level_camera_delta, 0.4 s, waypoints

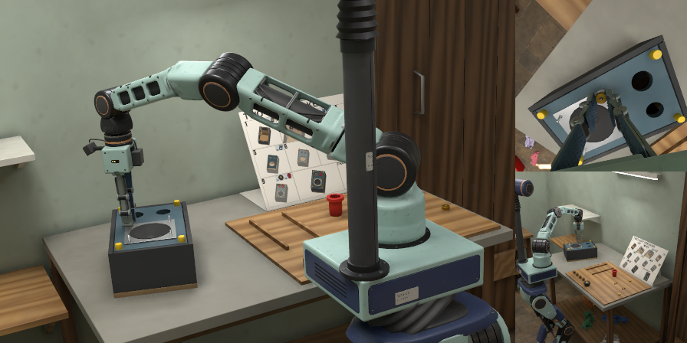R -356 655 1741, 0 100 0, 9 0 100, 19. Base. Camera 796, -2 31 95, 100 7 0

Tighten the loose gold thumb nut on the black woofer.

R499500501500611500490 B500500500
